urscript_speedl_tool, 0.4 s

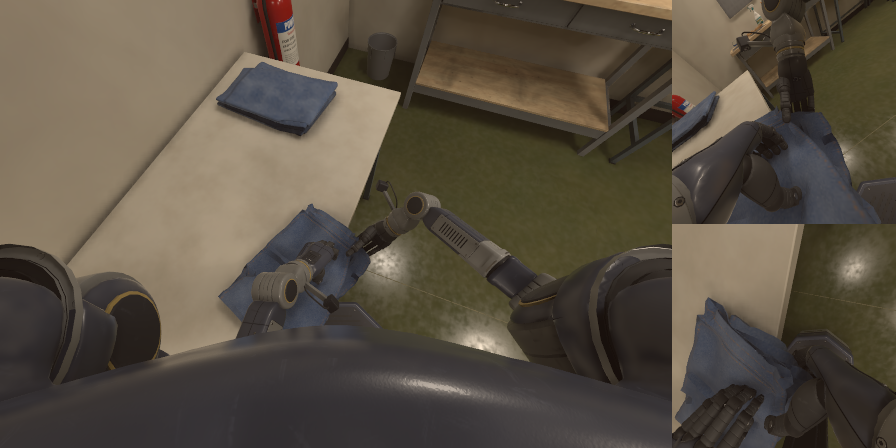R 39 695 224, -79 26 -56, 4 92 38, 69, tips 14 5 124, 21 89 126, 4 89 125, -12 90 121, -28 91 108. L -27 688 174, 10 99 0, -47 5 -88, 57, tips 15 -11 124, 21 -83 125, 4 -83 125, -12 -83 122, -27 -85 109. Base. Head 0 66. Camera 1538, 0 91 41, 100 0 0

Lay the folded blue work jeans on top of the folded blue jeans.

speedl(in_tool([0.001, -0.003, 0.000, -0.04, 0.02, 0.05]), a=5) # right
rq_move(74) # right
set_thumb([0.000, 0.000, 0.000]) # right
set_index([-0.001, -0.002, -0.003]) # right
set_middle([0.000, 0.000, 0.000]) # right
set_ring([0.000, 0.000, 0.000]) # right
set_little([0.000, 0.000, 0.000]) # right
speedl(in_tool([0.000, 0.000, 0.000, 0.00, 0.00, 0.00]), a=5) # left
rq_move(103) # left
set_thumb([0.000, 0.000, 0.000]) # left
set_index([0.000, -0.002, 0.002]) # left
set_middle([0.003, 0.000, 0.000]) # left
set_ring([0.000, 0.000, 0.000]) # left
set_little([0.000, 0.000, 0.000]) # left
set_base([0.000, 0.000, 0.000])
set_head([0.00, 0.00])
